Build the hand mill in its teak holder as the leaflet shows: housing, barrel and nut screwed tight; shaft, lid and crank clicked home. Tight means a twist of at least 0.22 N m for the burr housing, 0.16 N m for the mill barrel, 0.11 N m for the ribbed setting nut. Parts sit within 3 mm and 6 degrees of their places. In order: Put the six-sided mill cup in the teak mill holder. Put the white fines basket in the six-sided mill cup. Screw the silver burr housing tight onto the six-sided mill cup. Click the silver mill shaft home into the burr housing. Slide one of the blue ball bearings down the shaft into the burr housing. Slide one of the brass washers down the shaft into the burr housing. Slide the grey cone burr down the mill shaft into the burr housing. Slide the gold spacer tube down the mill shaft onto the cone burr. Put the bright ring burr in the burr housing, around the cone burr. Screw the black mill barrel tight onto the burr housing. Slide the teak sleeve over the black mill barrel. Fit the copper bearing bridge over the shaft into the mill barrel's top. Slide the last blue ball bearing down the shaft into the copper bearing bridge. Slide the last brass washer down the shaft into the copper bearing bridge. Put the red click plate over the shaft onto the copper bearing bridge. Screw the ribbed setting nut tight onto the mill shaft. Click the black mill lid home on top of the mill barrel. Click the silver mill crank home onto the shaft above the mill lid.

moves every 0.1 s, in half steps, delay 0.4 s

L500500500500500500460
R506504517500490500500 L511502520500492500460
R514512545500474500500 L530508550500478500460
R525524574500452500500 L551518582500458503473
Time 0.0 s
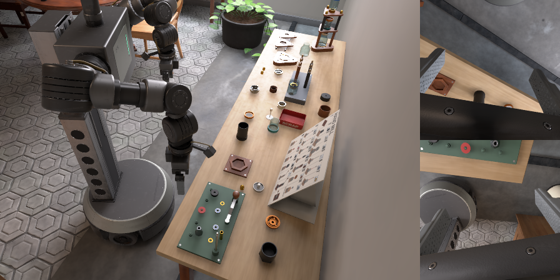C545 R485690393500600500499500400110e428599380 L463686513500600500501500600110e481597569

R532534592500434500500 L565526605499440504500
R534544596500422500500 L572534615499424504500
R531548593500416500500 L570536613499416504500e512534629
R528548588500420500500 L565536608499410504500e494518622
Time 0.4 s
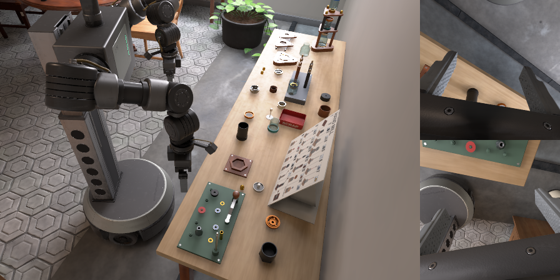C545 R487692399500600500515500401110e433597383 L467688520500600500488500599069e484599578

R528548585501428499500e578520541 L562534602497406503500e487518617
R525542576501446499500e566530530 L562532599497406503500e486530610
R521536564501468499500e555528524 L563532598496406501500e484540606
R514524542500486500500 L562532596496408501500
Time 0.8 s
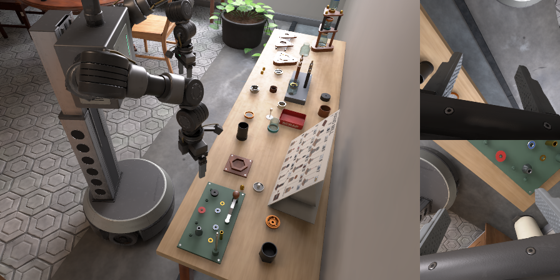C545 R493702418500600499564500423110e448597392 L481695543497600498437500578069e487606603

L561532595497408500500
L561532595497408500500
R499498499501500499500 L562532596496406499500
L566536601497406497500
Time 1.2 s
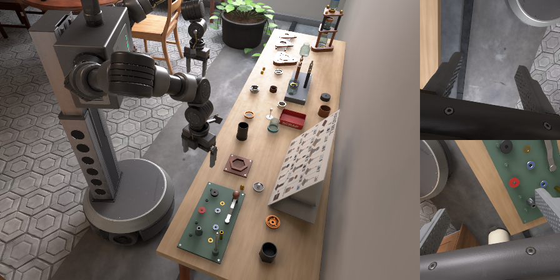C545 R497709431500600500582500442110e460602398 L493701562498600493403500524069e483613624

L569538603497408497500e467536564
L572538609496412496500e467534555
L572538612496418496500
L570538611499430496500
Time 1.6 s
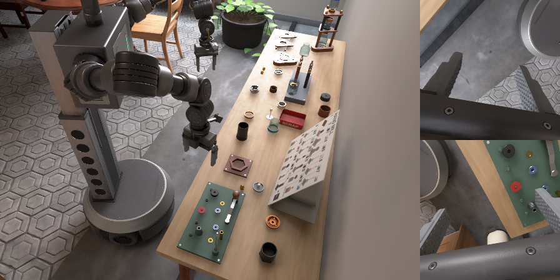C545 R497709431500600500582500443110e460602398 L505708581503599490408499462069e477622641

L568536605500444497500
L559532591500464497500
L548526571500484497500
L530516544
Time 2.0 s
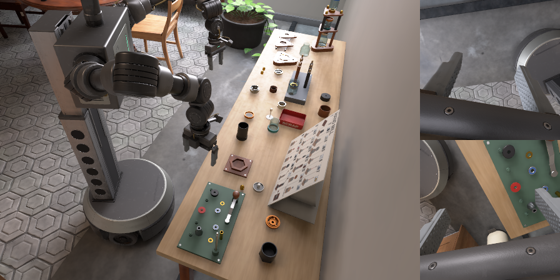C545 R497709431500600500582500443110e460602398 L519716604510599492443499418069e471629650

L514506520
hold
L500498497
hold
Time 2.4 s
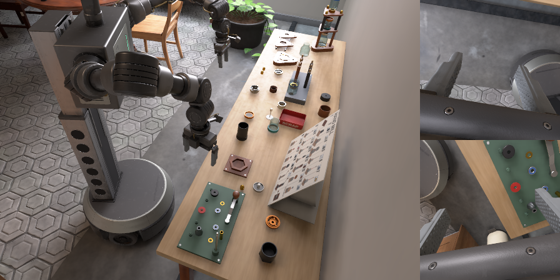C545 R497709432500600500582500443110e460602398 L528721619512599494457499410069e470634653

hold
hold
B505500497
B517500489
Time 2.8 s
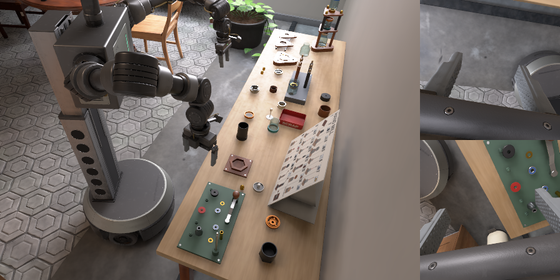C545 R497709431500600500582500443110e460602398 L528721619513599494457500410069e470634653

B533499478
L510504496 B547499468
R510508496 B556498463
R506506494 B558498462
B556498463
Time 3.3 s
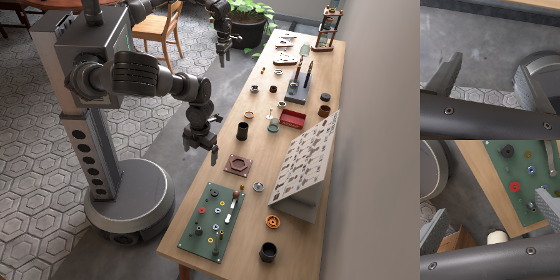C545 R499708430501600500581499441110e462602396 L533720617513599493455500411069e479634650

B547499469
R494496503 B535499477
B518500487
R496496504 L493496504 B505500494
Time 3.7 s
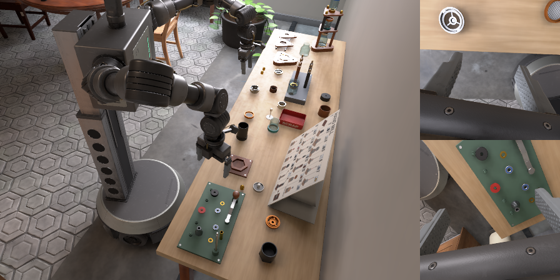C545 R512710416500600500574500433110e471602387 L567722598511599492446500416069e516634637

B499500492
B500500483
B501500473
L507504493 B501500465
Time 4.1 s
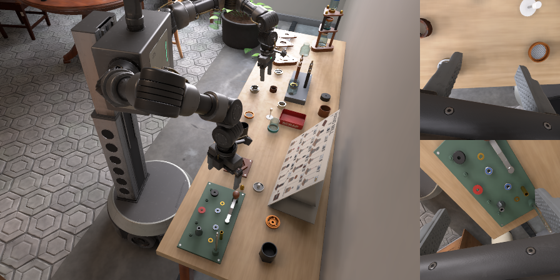C545 R519710408500600500570500429110e475602383 L583722587511599492441500419069e531634631

R501504496 B501500457
R496498499 B502500450
B502500443
L499498499 B502500437
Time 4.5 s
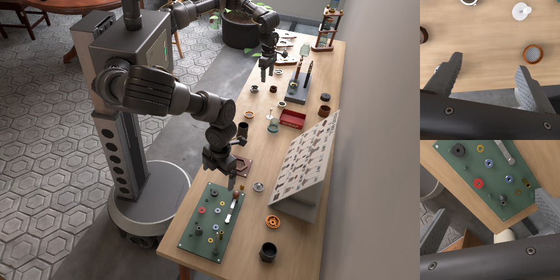C545 R512709404500600500567500425110e466602379 L585721579511599491437500423069e538634624

R500502497 B502500431
B502500425
B502500421
L497498497 B502499417
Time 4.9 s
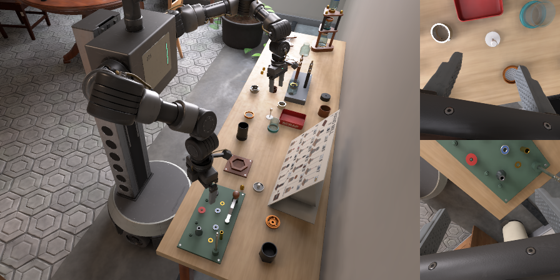C545 R494709392500600500555500416110e444602374 L593721554509599489426500433069e554634604

B503499415
B503499413
R500500500 B503499412
B502499413
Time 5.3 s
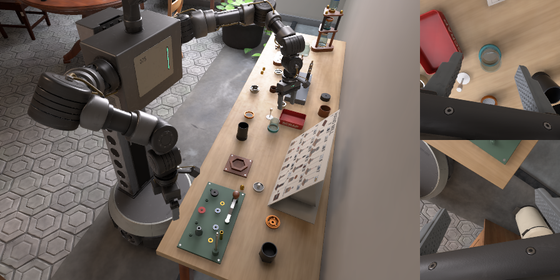C545 R466709378500600500535500406110e412602373 L598721516507599488413500450069e570634572

B502499413
B503499414
B503499417
B502499420
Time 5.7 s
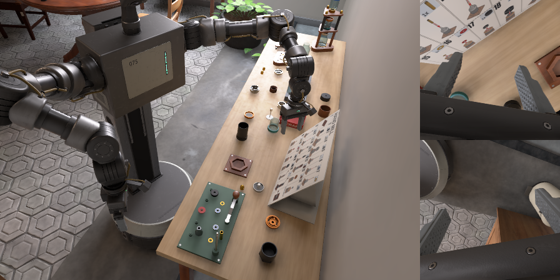C545 R431709372500600500511500401110e377602379 L593721472503599487404500473069e580634533

L501500501 B502499424
B502499429
B502499435
L501500501 B501499442
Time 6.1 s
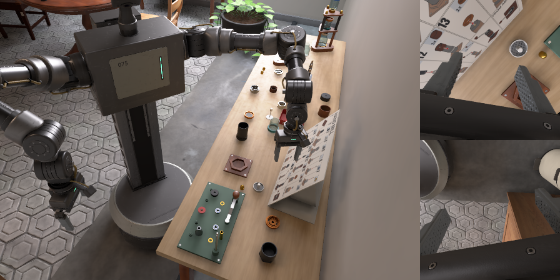C545 R396709374500600500487500401110e346602394 L577721431500599486400500497069e580634495

B501499448
R503498500 B501499455
B501499462
R503500500 L501500501 B501499471
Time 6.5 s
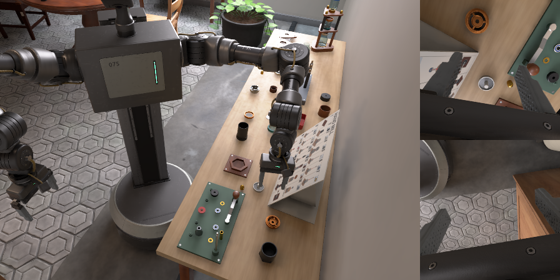C545 R369709381500600500467500405110e325602411 L558721402497599486401500517069e574634465

B500499480
L503500503 B500499489
R503498500
R503498500
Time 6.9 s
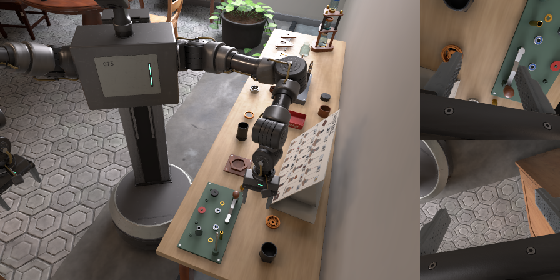C545 R353709389500600500456500410110e314602422 L543721386496599487404500529069e567634448

hold
L500500500
hold
hold
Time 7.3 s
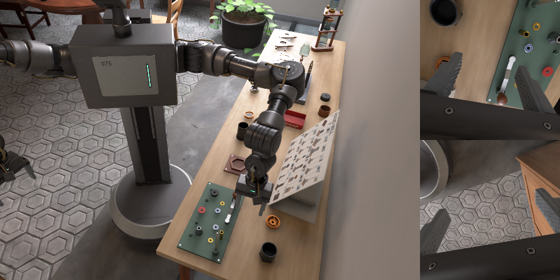C545 R350709391500600500453500412110e312602424 L540721383495599487405500532069e566634446

L518514482500496500500 B500500500
L538530462500490500500
L555554445500482500500
L562570438500478500500
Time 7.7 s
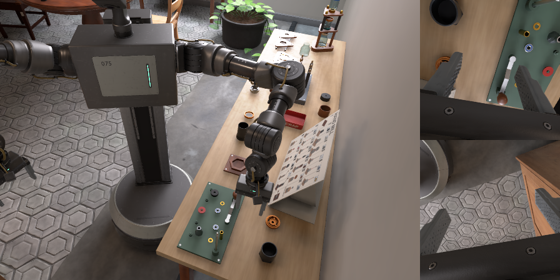C545 R350709391500600500453500411110e313602424 L540721383495599487405500532069e566634446

L562578438500476500500
L557576444499478499500
L545566455499484499500
L534556466499490499500
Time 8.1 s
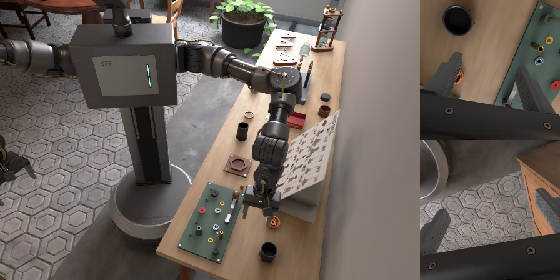C545 R350709391500600500453500412110e313602424 L549730374496599487403499522069e562640440

L520536480
L509518492
hold
hold
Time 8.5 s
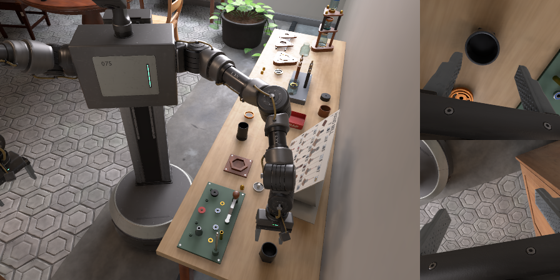C545 R350709391500600500453500412110e313602424 L559744365498599487401499511069e553650431

L500500500
hold
hold
L501520501
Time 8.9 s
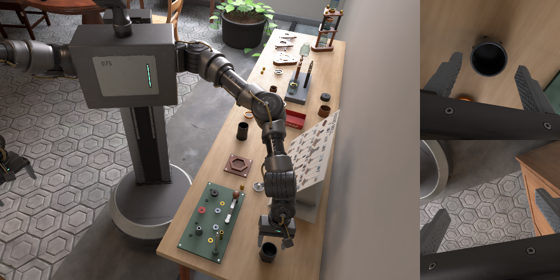C545 R350709391500600500453500412110e313602424 L560746364498599486401500510069e552653430

L500540503
L500556503
L499556499
L500548500
L500534500
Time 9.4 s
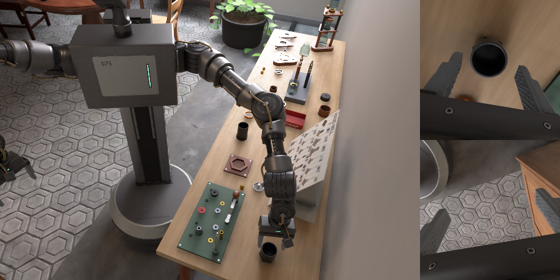C545 R350709391500600500453500412110e313602424 L560748364498599486401500510069e551655430

L501516501
L501506501
hold
L500500500500500500481
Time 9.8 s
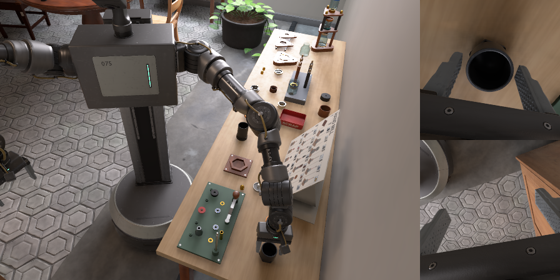C545 R350709391500600500453500412110e313602424 L560758364498599486401500510069e548662428

hold
hold
hold
hold
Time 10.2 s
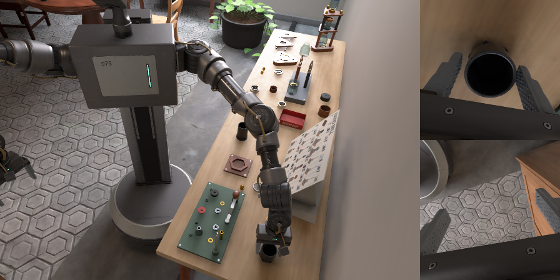C545 R350709391500600500453500412110e313602424 L560760364498599486401500510069e548663428

hold
L500498500500500500494
hold
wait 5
L491472506500498500500
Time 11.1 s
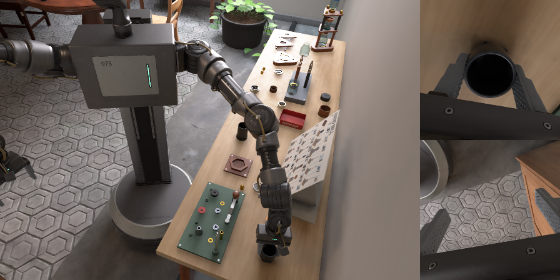C545 R350709391500600500453500412110e313602424 L560760364498599486401500510055e547663428

L479448513
L452432531500494500500
L422434552500492500500
L401442565500490500500e548450537
L391454572500488500500
L387468576501486501500
L385474575501486501500
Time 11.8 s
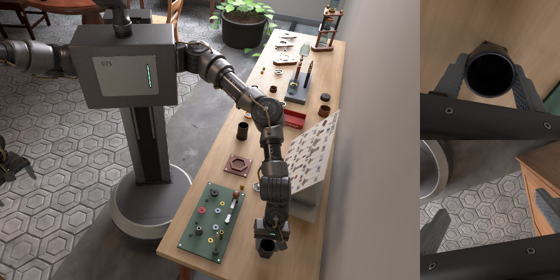C545 R350709391500600500453500412110e313602424 L554751368499599486400500507055e557653434

L385480575501486501500
L384486576501486501500
L384494576501488501500e466496466
L385500575501488501500
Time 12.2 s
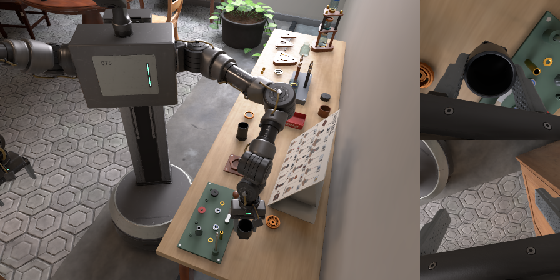C545 R350709391500600500453500412110e313602424 L533743381501599485400501499055e561648438

L391508572503490500500
L398516568503492500500e431510447
L421528551e435502452
L448534535500498500500e448510467
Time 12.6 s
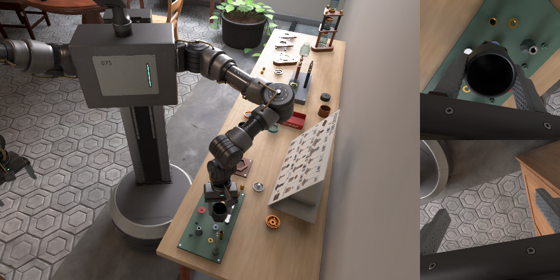C545 R350709391500600500453500412110e313602424 L511740395502599485400500490055e556648433

L473524518e475512483
Le494508494
hold
hold
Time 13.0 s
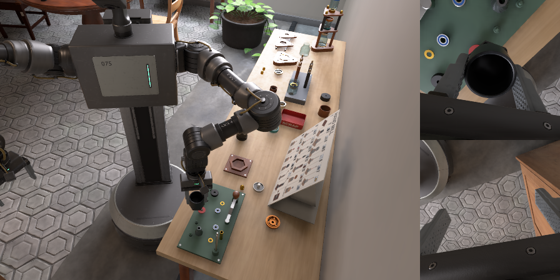C545 R350709391500600500453500411110e313602424 L492744407503599486401501486055e543649424

hold
hold
hold
L500500500
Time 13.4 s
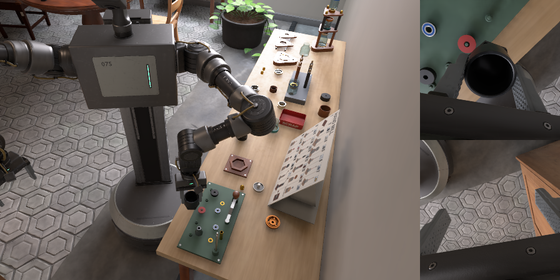C545 R350709391500600500453500411110e313602424 L490746408502599486401500486055e542650423

hold
L500500500
hold
hold
B500500503
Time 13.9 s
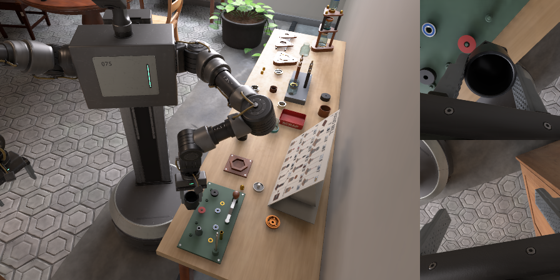C545 R350709391500600500453500412110e313602424 L490747408502599486401500486055e542651423

B500500512
B500500525
R503498500 B500500539
R506498500 L504500501 B500500551
B500500562
R503500500 L503498503 B500500570
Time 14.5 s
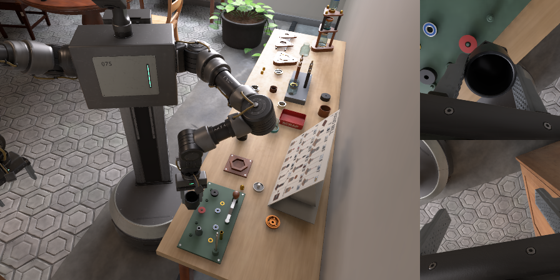C545 R354709389500600500456500410110e315602421 L493747410503599486402501482055e545651427

B500500576
B500500579
L501498501500498500500 B500500581
R501498501 B500500579
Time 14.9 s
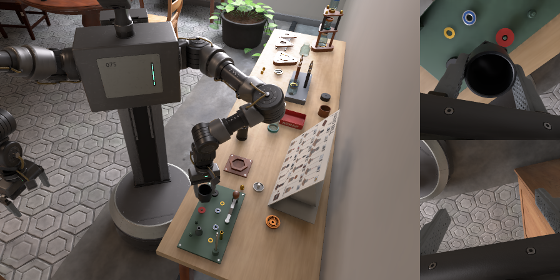C545 R373709380500600500469500405110e333602403 L508747421505599487405501469055e558651448

B500500575
L499498501 B500500569
R497500500 B501500561
L497498500 B501500550
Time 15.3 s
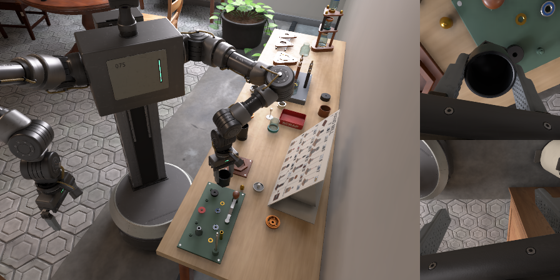C545 R404709371500600500491500400110e361602385 L527747442508599488415500448055e570651480

B500500538
L497498497 B500500525
R494500500 L497498497500502500500 B500500511
hold
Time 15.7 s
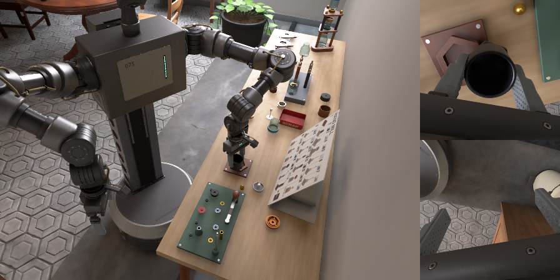C545 R432709370500600500510500401110e385602376 L539747462510599490426500432055e574651506

hold
hold
hold
hold
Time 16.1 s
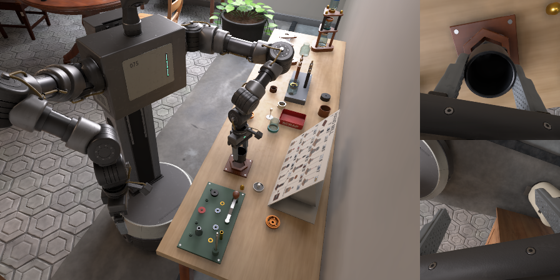C545 R441709370500600500517500401110e391602374 L542747469510599490430500428055e574651513

L500518503
L500536506
L500534506500498500500
L503518503
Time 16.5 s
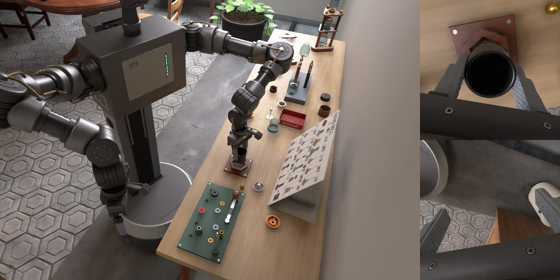C545 R441709370500600500517500401110e391602374 L542747469510599491430500429055e574651512

hold
hold
hold
hold
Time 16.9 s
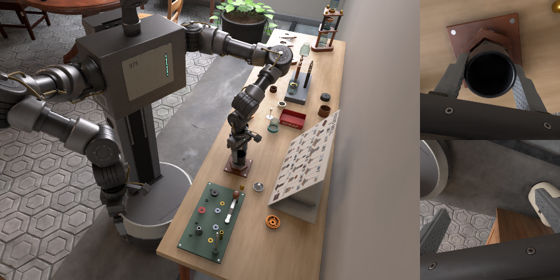C545 R441709370500600500516500401110e390602374 L542752469510599491430500428055e574655513

L500504500
L500510500
L500514500
L501514499
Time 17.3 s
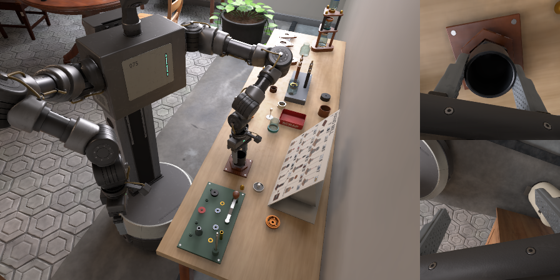C545 R440709370500600500516500401110e391602374 L542753469510599491431500428055e574656513

L500518500
L499520501
hold
hold
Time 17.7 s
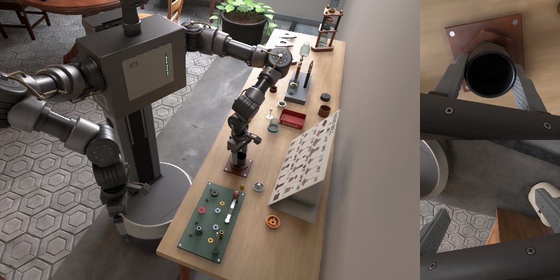C545 R440709370500600500516500401110e391602374 L542756469510599491431500428055e574658513

L501500499
hold
L500500500
L500502500500500500511
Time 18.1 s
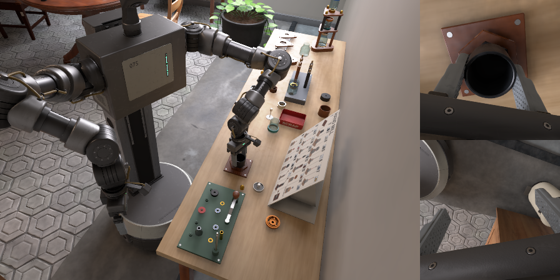C545 R441709370500600500517500401110e391602374 L542758469510599491431500428055e573660513

hold
hold
hold
L500478500
L500440500
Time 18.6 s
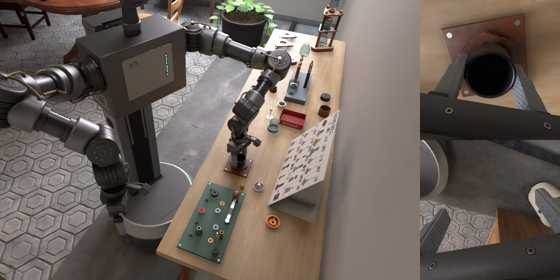C545 R440709370500600500516500401110e391602374 L542758469510599490431500428056e573660513

L507408490
Re500500500 L517396472503502503500e503414497
L536418442506502506500
L555462411508502509500
